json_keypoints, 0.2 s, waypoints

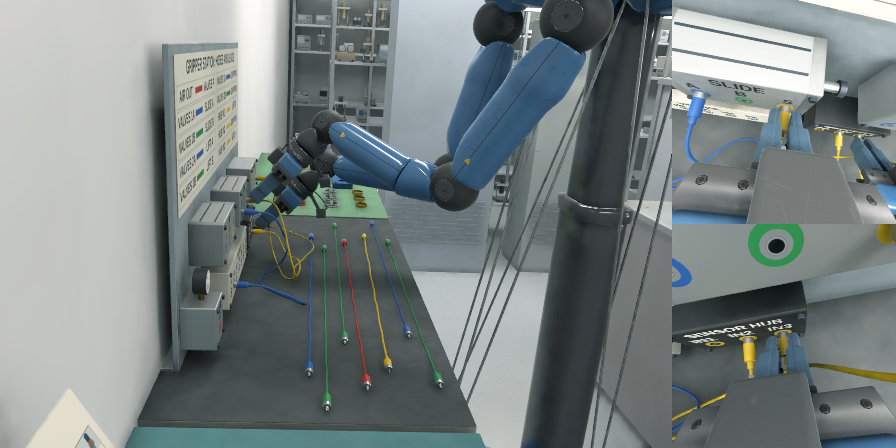R 622 -248 72, 70 0 -71, 0 -100 0, 11. L 621 -78 187, 69 0 -72, 0 -100 0, 11. Base. Camera 509 1245 529, -5 -96 -29, -100 4 5
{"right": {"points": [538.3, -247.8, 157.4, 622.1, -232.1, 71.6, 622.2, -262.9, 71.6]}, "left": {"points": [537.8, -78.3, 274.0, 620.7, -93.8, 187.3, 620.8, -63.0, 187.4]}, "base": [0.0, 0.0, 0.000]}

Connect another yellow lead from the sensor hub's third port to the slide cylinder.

{"right": {"points": [540.8, -247.8, 156.4, 625.3, -226.4, 71.2, 625.4, -269.2, 71.3]}, "left": {"points": [540.6, -78.2, 273.0, 625.1, -99.6, 187.8, 625.3, -56.8, 188.0]}, "base": [-0.2, 0.0, 0.000]}
